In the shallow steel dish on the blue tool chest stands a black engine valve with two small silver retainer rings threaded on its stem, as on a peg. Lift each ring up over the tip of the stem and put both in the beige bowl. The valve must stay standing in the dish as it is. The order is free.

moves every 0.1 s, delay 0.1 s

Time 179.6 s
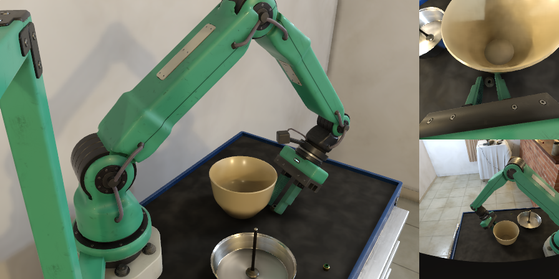C529 R539644429446579471453500588020

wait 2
R505493503
R510484505
R515474508
R517467509500500499500
R518461510502500497500
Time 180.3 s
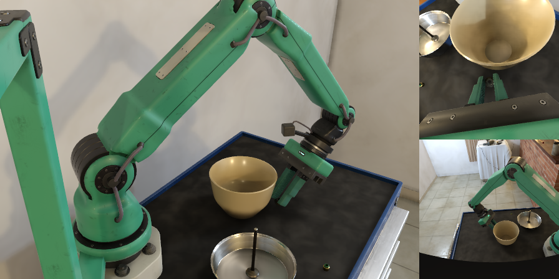C529 R543638431446579471453500588020

R517456509503500494500
R514451508505500490500
R509448506507500487500
R498453503509499484500
R486463501510498483500
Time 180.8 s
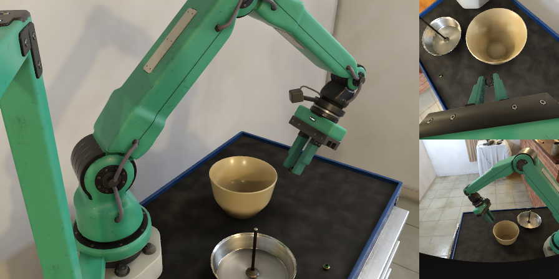C529 R548618434458588477453500588020

R472477498510496482500
R462488496510495482500
R457497494511495482500
R456501492511495482500
R459504491510495484500
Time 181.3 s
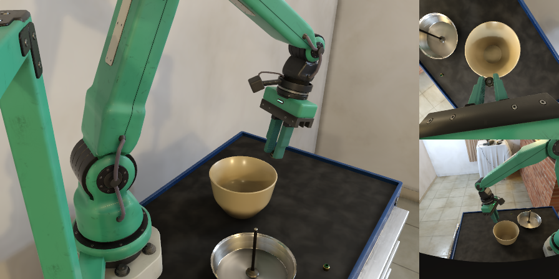C529 R534613433484598490447500585020

R463504491509495486500
R471505493507496489500
R479504494506497492500
hold
R495501498
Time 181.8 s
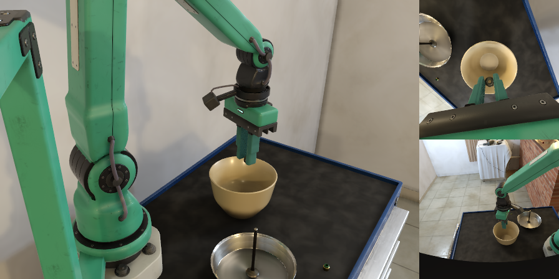C529 R522614430499600500443500582020

hold
R499500500500500500500
hold
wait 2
R501511500
R501523501
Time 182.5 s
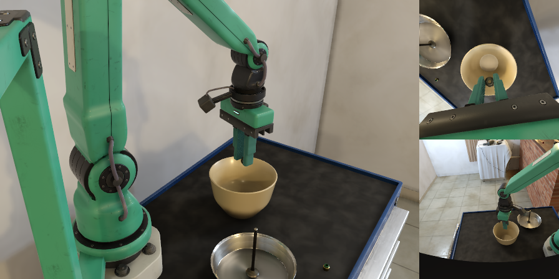C529 R522615430500600500443500582020

R501537501
R500544501
R500546500
R500544500
R500538500
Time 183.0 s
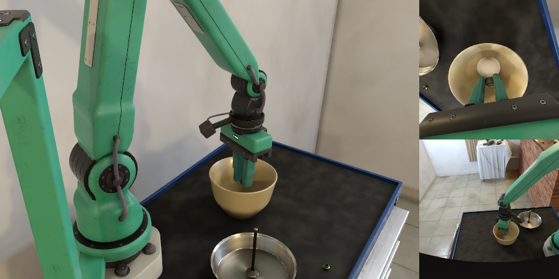C529 R522632430500600500443500582020

R500531500
R500523500
R500517500
R500510500
hold
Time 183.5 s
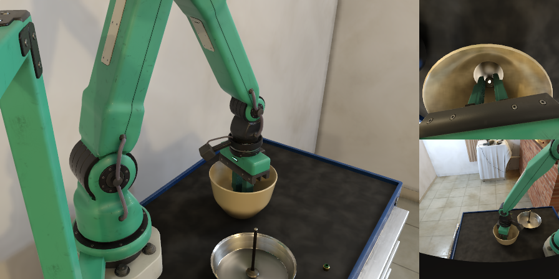C529 R522642430500600500443500582020

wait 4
R501500500
R501500499
hold
hold
hold
R500500500500500500517
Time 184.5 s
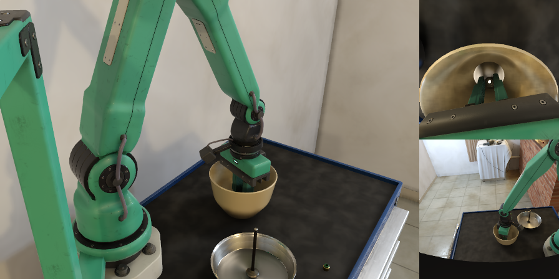C529 R522642430500600500443500582020

hold
hold
hold
R500498500
R500490500
R500478500
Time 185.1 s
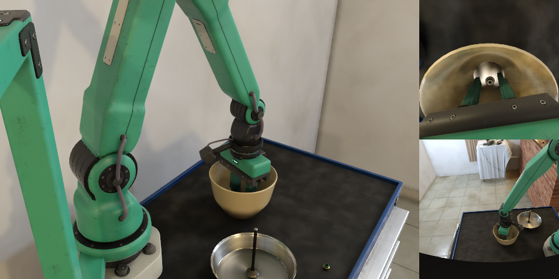C529 R522642430500600500443500582037

R501463500
R501450500
R500441500
R500437500500500500500
R500438500
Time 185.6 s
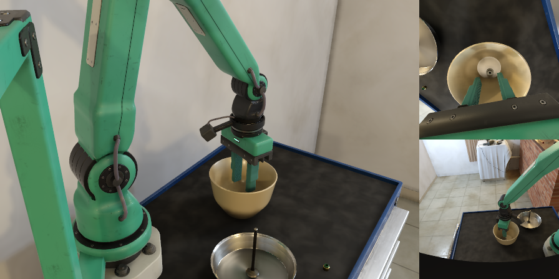C529 R523624430500600500443500582037

R500444500
R499455500
R499468500
R500481500
hold
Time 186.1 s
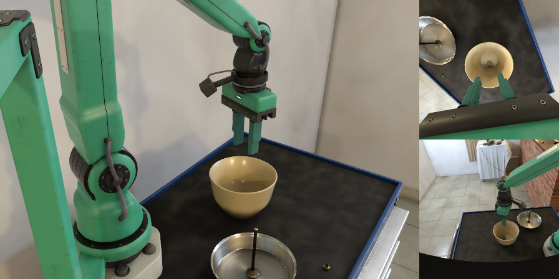C529 R522605430500600500443500582037

hold
hold
hold
hold
hold
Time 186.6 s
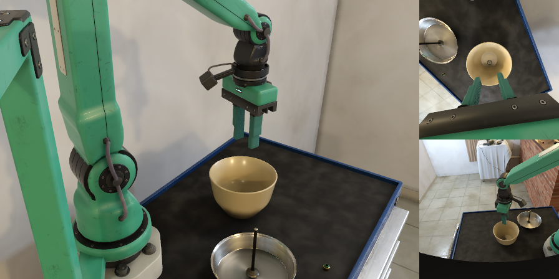C529 R523603430500600500443500582037

hold
hold
hold
hold
hold
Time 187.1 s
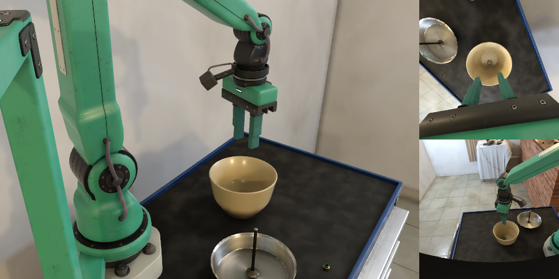C529 R523603430500600500443500582037

done
